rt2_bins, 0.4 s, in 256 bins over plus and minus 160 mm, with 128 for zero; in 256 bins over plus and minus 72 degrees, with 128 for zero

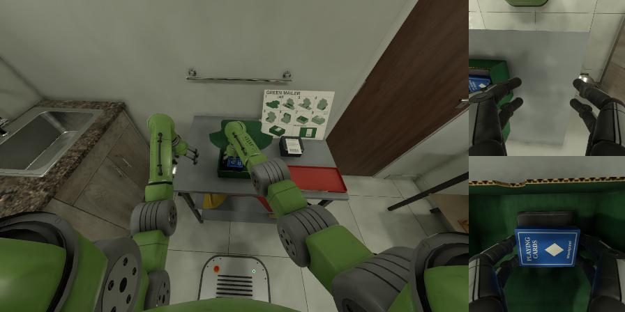R 631 24 838, 3 0 -100, 0 100 0, 87, tips 18 -51 147, 18 53 147, -18 51 147, -18 -52 147. L 551 264 955, 14 -7 -99, 1 100 -7, 80, tips 19 48 147, 18 -48 147, -18 -48 146, -18 48 147. Base. Camera 109 5 1570, 61 3 -79, 5 -100 0

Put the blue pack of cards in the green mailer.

0 127 128 139 128 126 128 60 128 120 128 128 138 128 128 138 128 128 118 128 128 128 128 128 128 128 94 128 128 128 128 128 128 128 128 128 128 128 128 128 128 128
